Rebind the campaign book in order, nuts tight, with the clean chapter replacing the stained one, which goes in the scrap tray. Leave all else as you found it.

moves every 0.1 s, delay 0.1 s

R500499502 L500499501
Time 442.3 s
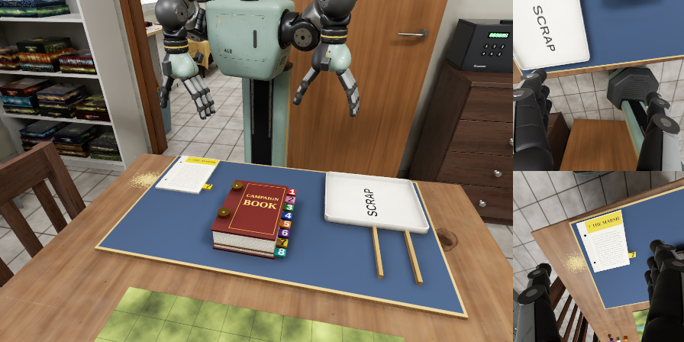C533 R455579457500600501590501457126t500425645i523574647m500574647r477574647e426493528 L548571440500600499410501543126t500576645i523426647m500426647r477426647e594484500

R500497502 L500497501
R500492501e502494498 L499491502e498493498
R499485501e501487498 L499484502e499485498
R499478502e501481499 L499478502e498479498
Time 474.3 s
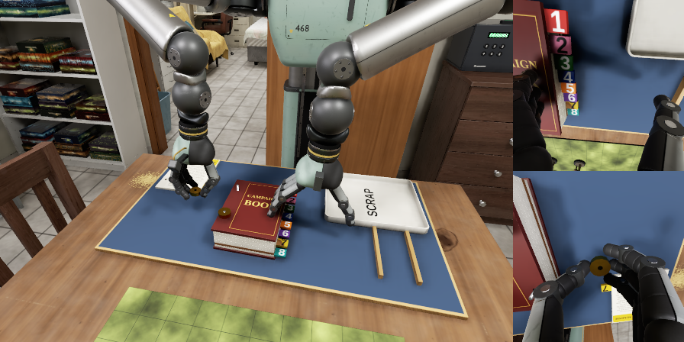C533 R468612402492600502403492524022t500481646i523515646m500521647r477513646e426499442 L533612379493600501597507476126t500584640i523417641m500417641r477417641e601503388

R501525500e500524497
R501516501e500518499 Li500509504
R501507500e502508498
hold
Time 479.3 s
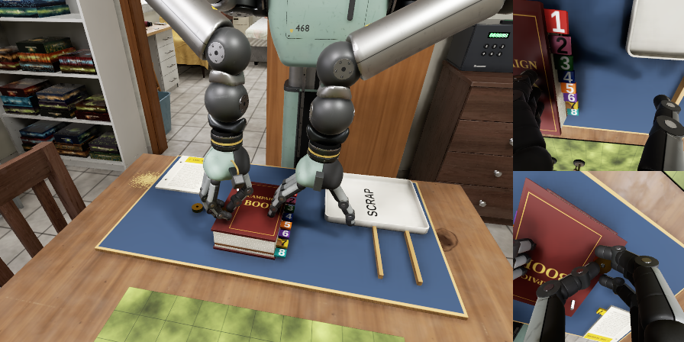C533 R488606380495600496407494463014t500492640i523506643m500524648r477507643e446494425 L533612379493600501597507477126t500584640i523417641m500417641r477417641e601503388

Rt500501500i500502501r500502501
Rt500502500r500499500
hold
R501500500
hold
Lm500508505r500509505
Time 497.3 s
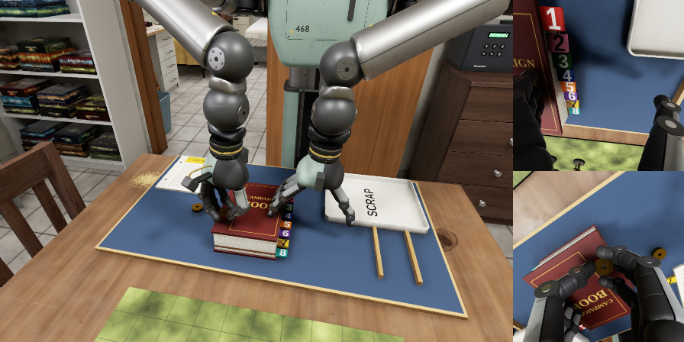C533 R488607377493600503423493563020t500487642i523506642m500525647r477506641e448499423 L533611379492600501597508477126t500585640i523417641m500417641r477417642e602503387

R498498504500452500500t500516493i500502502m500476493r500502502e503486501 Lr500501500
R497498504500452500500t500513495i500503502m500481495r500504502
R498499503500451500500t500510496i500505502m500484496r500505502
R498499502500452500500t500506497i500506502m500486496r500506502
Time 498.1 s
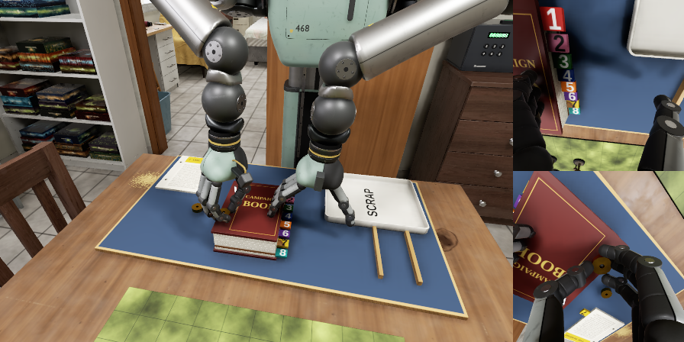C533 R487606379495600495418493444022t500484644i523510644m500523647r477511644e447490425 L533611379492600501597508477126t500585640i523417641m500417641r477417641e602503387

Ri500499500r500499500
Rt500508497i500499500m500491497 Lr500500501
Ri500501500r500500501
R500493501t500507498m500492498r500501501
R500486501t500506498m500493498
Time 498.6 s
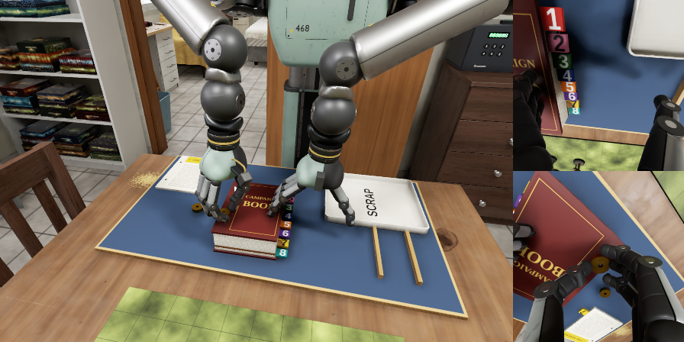C533 R487605379495600495418493443021t500483645i523512645m500521647r477512645e447490425 L533611379492600501597508477126t500585640i523417641m500417641r477417642e602503387

R495485503500502500500t500504499i500501501m500497500r500501501 Li500502502
R487487506501507500500t500495501i500504501r500504501
R473493509501514500500
R472499509500514500500 Lr500501500
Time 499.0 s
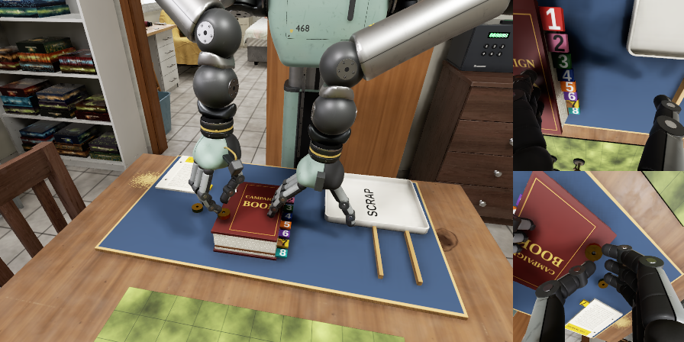C533 R483599380495600495414493450012t500486644i523514646m500516646r477514646e444486428 L533611379492600501597508477126t500585640i523417642m500417641r477417642e602503387

R485500506r500501500 Lm500502501
R498499502t500499501
hold
R501499501 L501499500500500500500i500502500
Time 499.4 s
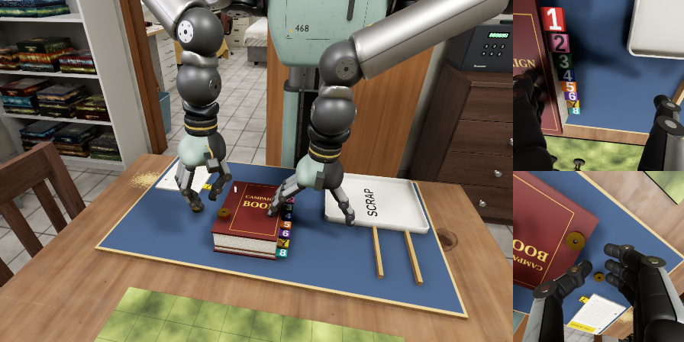C533 R477600382495600495409493458016t500483645i523516646m500516646r477516647e439487432 L533611379492600501597508477126t500585640i523417642m500417642r477417642e602503387

R500499501 L501499501
hold
Lm500501500
Lm500501500
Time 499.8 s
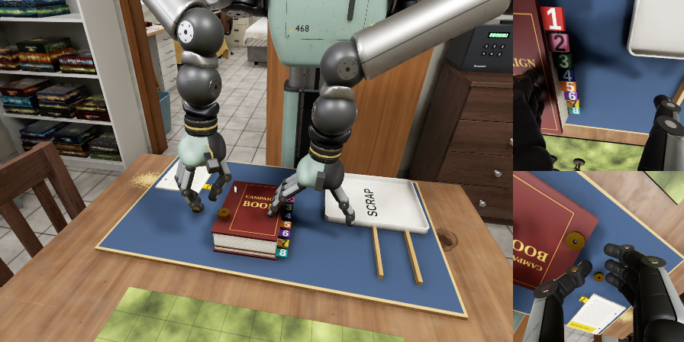C533 R476600382495600496409493458016t500482645i523516646m500516646r477516647e439487432 L533611379492600501597508477126t500585640i523418642m500418642r477417641e603503387

Rt500498500i500501500m500501500r500501500 Lm500500499
R502499501500503500500t500495500i500505500m500505500r500505500 Li500500501
R503499500500507500500t500492500i500508500m500508500r500508500 Li500500501m500499500
R505499499500513500500t500489500i500511500m500511500r500511500 Li500500501r500500499
R506500499500519500500t500488500i500511500m500511500r500512500 Li500500499
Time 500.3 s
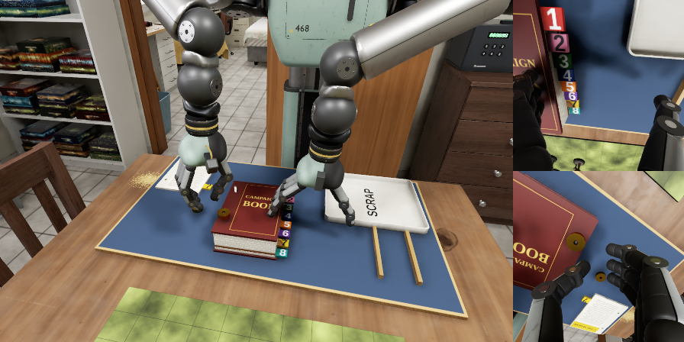C533 R477600381495600496407493463024t500479645i523520646m500520646r477520647e439487432 L533611379492600501597508477126t500585640i523418642m500418641r477417641e603503387

R508500499500525501500t500489500i500511500m500511500r500511500 Li500500499
R511500497501531501500 Lr500499500
R512499496501536500500
R513500496500540500500 Lr500500501
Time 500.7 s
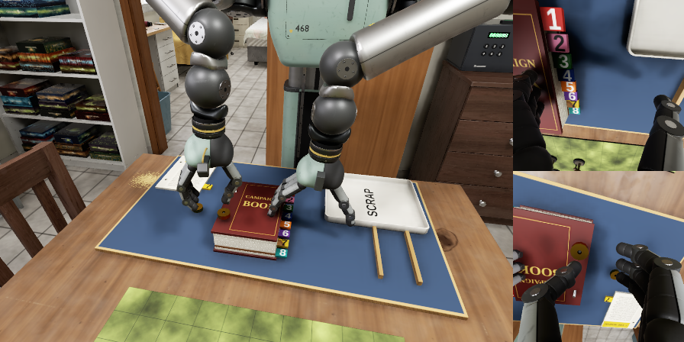C533 R480600380493600499400493499048t500467645i523533646m500532646r477533647e442490429 L533611379492600501597508477126t500585640i523417641m500417641r477417641e603503387

R512500497500539501500
R511500498501535501500
R509499498501529500500e509504493
R507499498500523500500e508504494
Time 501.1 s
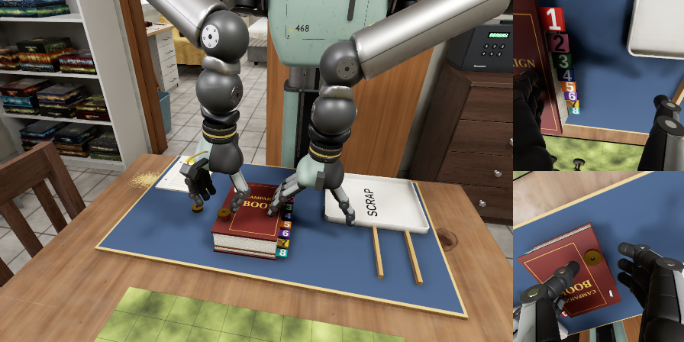C533 R485600379493600504416492553051t500465645i523534646m500534646r477534647e446494425 L533611379492600501597508477126t500585640i523417641m500417641r477417641e603503387

R505499499500516500500
R504500500500510500500
R502499500500505500500 Lr500501500
hold
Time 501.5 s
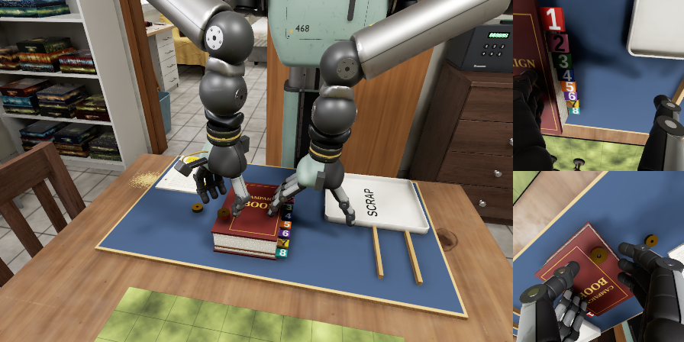C533 R488600378494600506433492573051t500465645i523534646m500534646r477534647e447495423 L533611379492600501597508477126t500585640i523417641m500417641r477417641e603503387

hold
R499505500498500501500t500502500i500499500m500499500r500499500
R499511499497500501500t500505500i500496500m500495500r500495500
R499514500498500500500t500509500i500492500m500492500r500492500
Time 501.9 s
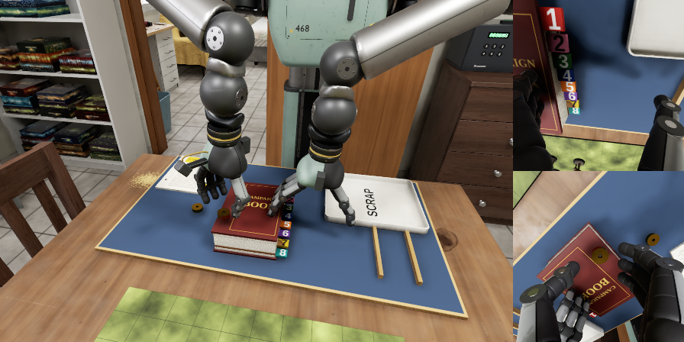C533 R487601377494600505434492575051t500465645i523534646m500534646r477534647e447496423 L533611379492600501597508477126t500585640i523417641m500417641r477417641e603503387

R500513500t500511500i500490500m500490500r500489500
R500508501t500512500i500489500m500489500r500488500
Rt500506500i500489500m500489500r500489500
Rt500506500i500496500m500501500r500495500
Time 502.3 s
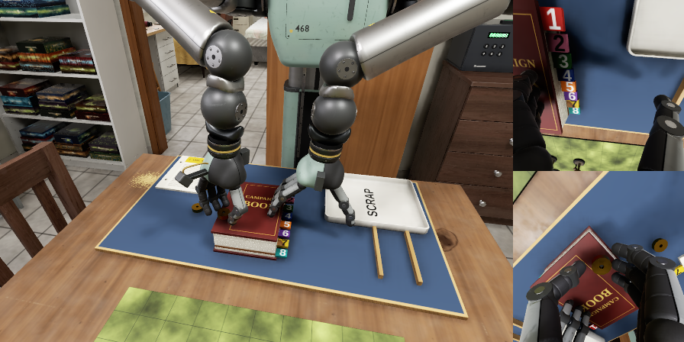C533 R487606377494600504434493575032t500475645i523524646m500525647r477523647e447499423 L533611379492600501597508477126t500585640i523417641m500417641r477417641e603503387

Rt500505500i500496501r500496500
Rt500505498i500499500m500496499r500498499
R502499501500497500500t500514494i500494498m500489497r500493497
R502499502500480500500t500521489i500490495m500484495r500489495
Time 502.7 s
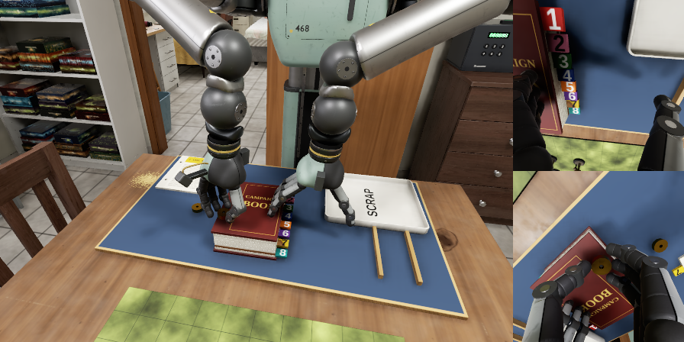C533 R487606377494600504434493575026t500481645i523518647m500525647r477517647e447499423 L533611379492600501597508477126t500585640i523417641m500417641r477417641e603503387

R502499502500462500500t500521490i500490496m500484495r500490496
R501498503500454500500m500482494
R500498504499453500500t500519491i500495499m500479494r500496499e503487501 Lm500501500
R499498503499452500500t500517492i500497500e502487502
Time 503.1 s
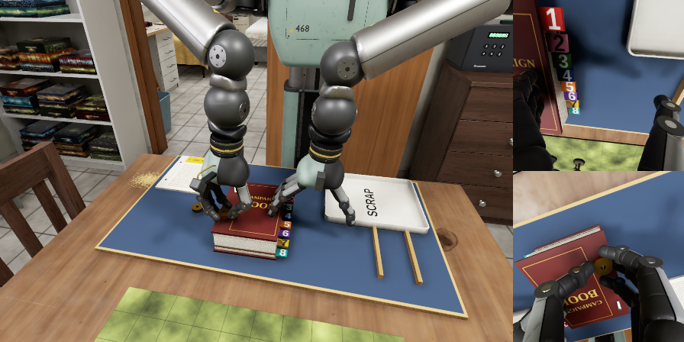C533 R488606377493600501407493536021t500487643i523508643m500525647r477506642e448497423 L533611379492600501597508477126t500585640i523417641m500417641r477417641e603503387

R499498503500452500500t500516493i500499501m500480495r500499501
R498498503500452500500t500513495i500502501m500483496r500501502
R498499502500456500500t500509497i500504501m500484496r500503502
R497497501500473500500t500505498i500505501m500485496r500505501
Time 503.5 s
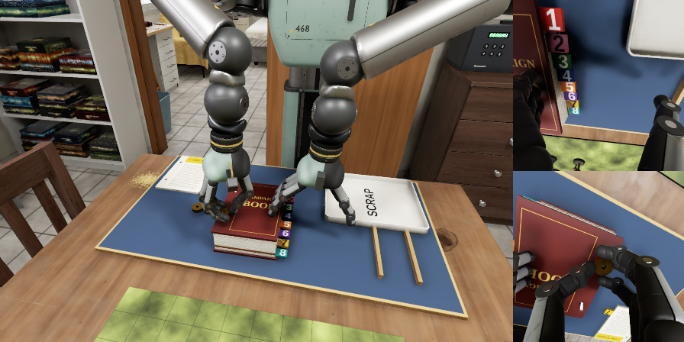C533 R488606378494600496404494474020t500488643i523506643m500526648r477505642e448491424 L533611379492600501597508477126t500585640i523417641m500417641r477417641e603503387

R497495500499491500500t500502500i500505502m500487497r500506502
R498496499t500501500i500505502m500489497r500505502
Rm500491497r500504501
Rt500503499i500503501r500503501
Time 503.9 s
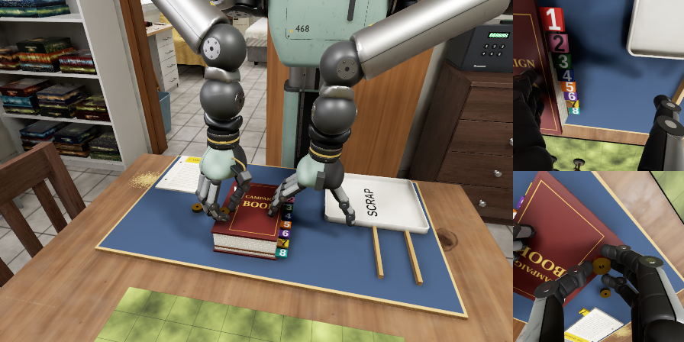C533 R487605378496600494418494444022t500483645i523512645m500523648r477511645e447489426 L533611379492600501597508477126t500585640i523417641m500417641r477417641e603503387

Rt500503499i500503501m500494498
R500497501t500504498i500502500
R500491501t500507497i500500499m500494498r500499500
R500486502t500507497m500494498 Lr500499500
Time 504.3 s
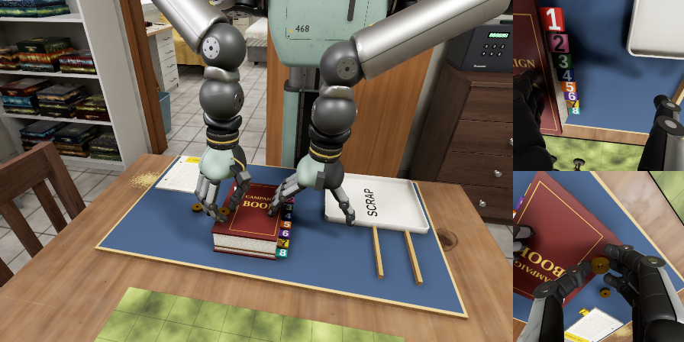C533 R487605378496600494417493444021t500482645i523515646m500521647r477513646e446489426 L533611379492600501597508477126t500585640i523417641m500417641r477417641e603503387

R493485504500504500500t500498501i500501501m500498501r500503501
R483488506500509500500
R478494508501511500500 Lr500501500
R486499506501507500500
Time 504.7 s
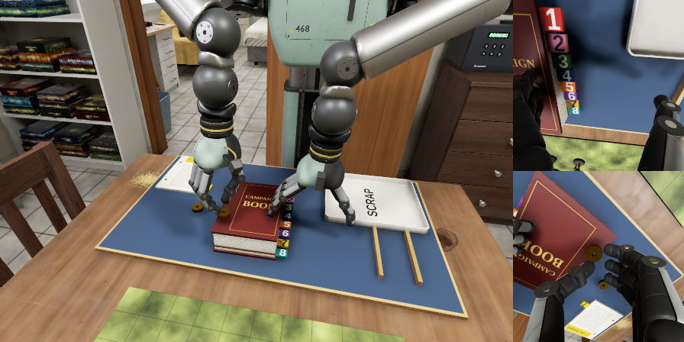C533 R483599379496600494414493450014t500485644i523516646m500516646r477515646e443486429 L533611379492600501597508477126t500585640i523417641m500417641r477416641e603503387

hold
hold
R502499500500503500500t500499500r500501500 Lm500499500
R503499500500508500500t500495500i500504500m500504500r500504500
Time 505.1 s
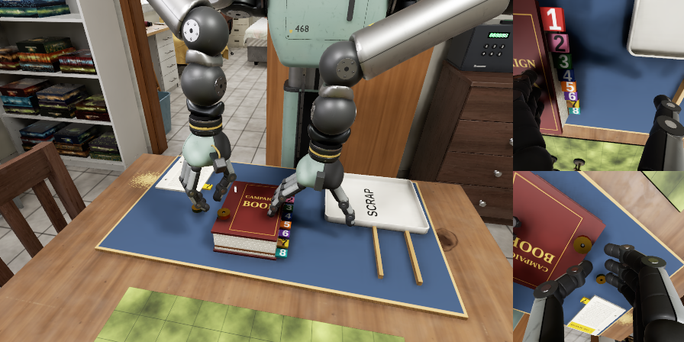C533 R479599381496600495411494455016t500483645i523516646m500516647r477516647e441486431 L533611379492600501597508477126t500585640i523417641m500417641r477417641e603503387

R504499500500514500500t500492500i500507500m500507500r500508500
R505499500500520501500t500490500i500510500m500510500r500510500
R506500499501526501500t500488500i500511500m500511500r500511500 Lm500501500
R508500498501532501500t500488500i500512500m500512500r500512500
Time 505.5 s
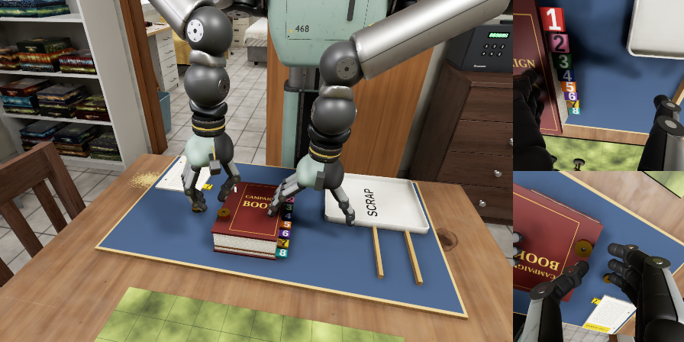C533 R480599380495600496405494470025t500478645i523521646m500521647r477521647e442487430 L533611379492600501597508477126t500585640i523417641m500416641r477417641e603503387

R509500497501538501500i500508500
R510499497500541500500r500505500
R510499497500541501500
R508500498501536501500
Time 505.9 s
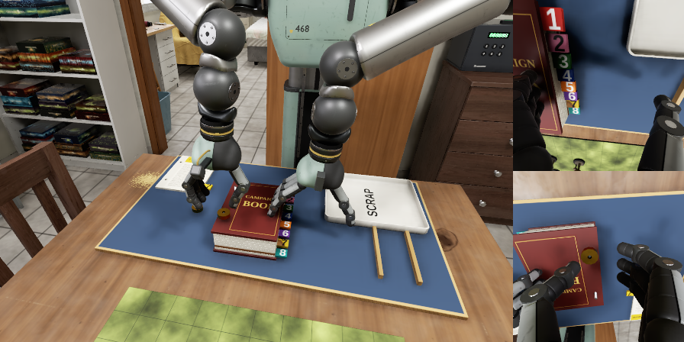C533 R484599379493600501404493529050t500466645i523533647m500533647r477533647e445491426 L533611379492600501597508477126t500585640i523417641m500417641r477417641e603503387

R506500498501529500500e508507493
R505500499500523500500e506505495 Li500500501
R504499500500516501500e505503496
R503499500500510501500
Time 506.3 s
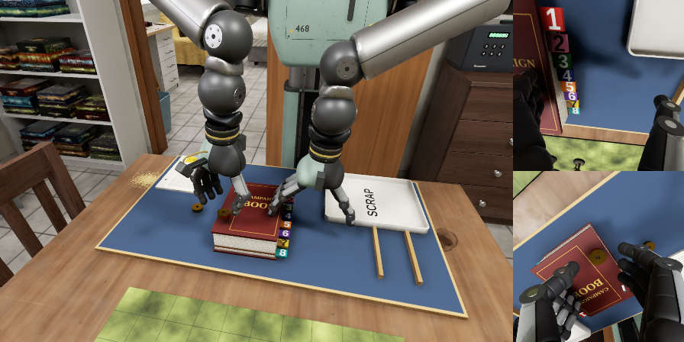C533 R487600378494600506427491568051t500465645i523534647m500534647r477534647e447494424 L533611379492600501597508477126t500585640i523417641m500417641r477417641e603503387

R502499500500505500500
hold
hold
R500503501499500499500t500502500i500498500m500498500r500498500
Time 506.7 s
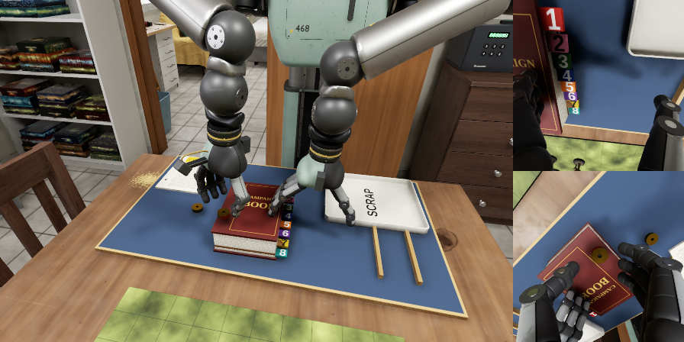C533 R488600377494600506434491575051t500465645i523534647m500534647r477534647e448495423 L533611379492600501597508477126t500585640i523417642m500417641r477417641e603503387

R499508501499500498500t500505500i500495500m500494500r500495500
R499511501t500509500i500492500m500491500r500491500
R500513500t500511500i500490500m500489500r500489500 Li500501499
R501512501t500512500i500488500m500489500r500488500
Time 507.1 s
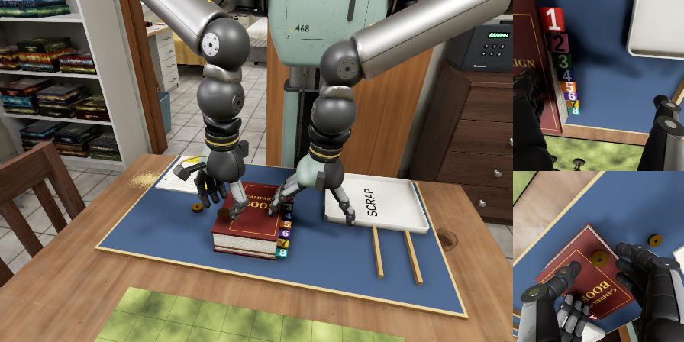C533 R487603377496600506434493575043t500468645i523529647m500529647r477530647e447497423 L533611379492600501597508477126t500585640i523417642m500417641r477417641e603503387

R501509501t500503500i500499500m500499500r500499500
R500504501499500500500t500509497i500496498m500495498r500496498
Rt500519492i500492497m500489496r500491497
Rt500530484i500484494m500482493r500484494
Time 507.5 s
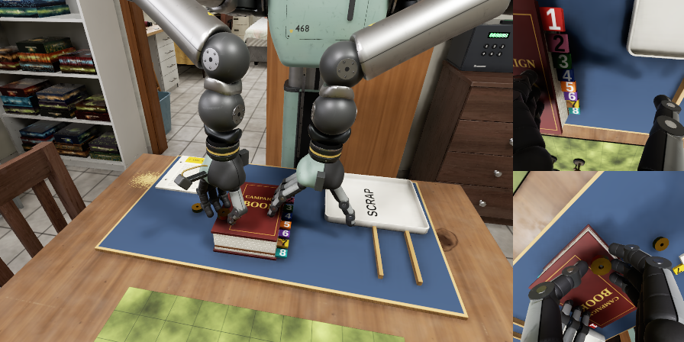C533 R487607377496600505434493575028t500478645i523522646m500523647r477522646e447500423 L533611379492600501597508477126t500585640i523418641m500417641r477417641e603503387

R501499501500496500500t500527485i500486495m500481493r500485495
R501499502500480501500t500525486i500488496m500475491r500488495 Li500500501
R500499504500462501500t500522488m500472490r500493498
R500498504500454500500t500521489m500470489 Li500500501m500500501r500500501
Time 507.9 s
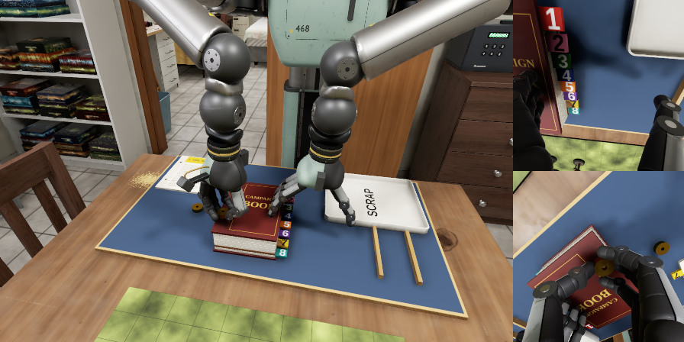C533 R488607377495600505429493570019t500488640i523507641m500525647r477506641e448499422 L533611379492600501597508477126t500585640i523417641m500417641r477417641e603503387

R499498504500452500500t500521490i500498501m500469489e505487500
R499498504500451500500t500520491i500500501m500470489r500500501
R499499503500452500500t500518492m500470490e498497502
R498499502500452500500t500515494i500502502m500476493r500502502
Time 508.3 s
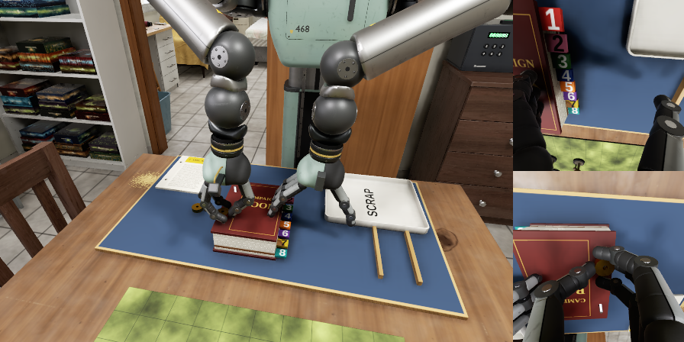C533 R488607378493600500400493501019t500489641i523502641m500526647r477502640e449493423 L533611379492600501597508477126t500585640i523417641m500417641r477417642e603503387

R498498502499454500500t500511495i500504502m500478493r500504502
R498497501499471500500t500507497i500506502m500480494r500506502
R498495499t500504499i500507503m500483496r500507503
R499495499t500502500i500506503m500484496r500506503
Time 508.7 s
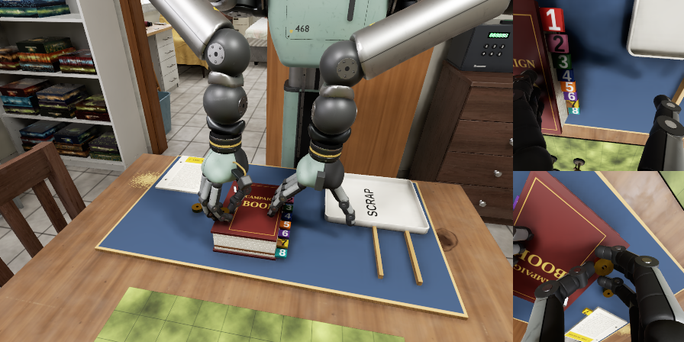C533 R487607379495600496417493445020t500487643i523506642m500525648r477505642e447491425 L533611379492600501597508477126t500585640i523417641m500417642r477417642e603503387

Rt500503499i500505502r500505502 Lm500500499r500500499
Rm500488497
Rt500503499i500503501m500489497r500503501
R501498501t500503499m500490497
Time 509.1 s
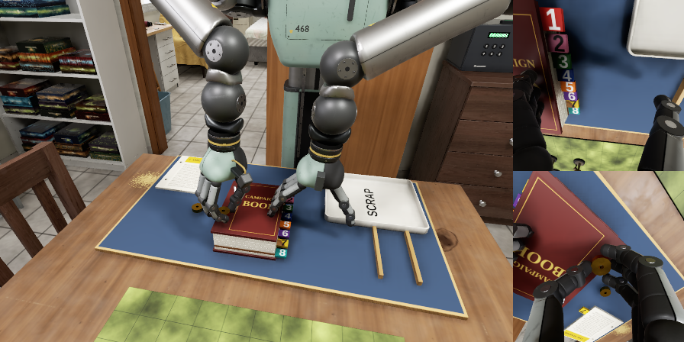C533 R487606379495600496418493444021t500483644i523512645m500522648r477512645e447491425 L533611379492600501597508477126t500585640i523417641m500417641r477417641e603503387

R501492501i500501500m500489496
R500486501t500505498 Lm500500501
R493484503500503500500t500506498 Lr500500501
R484487507500508500500t500509497i500499499m500489497r500499499
